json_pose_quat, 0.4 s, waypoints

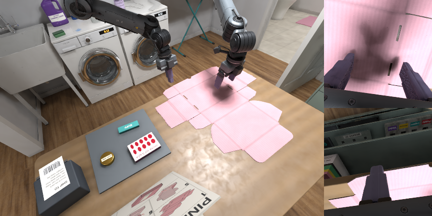R 98 -98 889, 30 1 -95, -3 100 0, 0. L 282 95 909, -14 0 -99, -3 100 0, 84. Base. Camera 658 -411 1418, -60 26 -76, 49 87 -9
{"right": {"position": [0.098, -0.098, 0.889], "rotation": [0.150, -0.016, 0.989, 0.001], "gripper": 0.000}, "left": {"position": [0.282, 0.095, 0.909], "rotation": [0.069, 0.017, -0.997, 0.001], "gripper": 0.084}, "base": [0.000, 0.000, 0.000]}

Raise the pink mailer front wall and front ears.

{"right": {"position": [0.081, -0.047, 0.876], "rotation": [0.216, -0.016, 0.976, 0.003]}, "left": {"position": [0.315, 0.064, 0.876], "rotation": [0.088, 0.017, -0.996, 0.002]}}
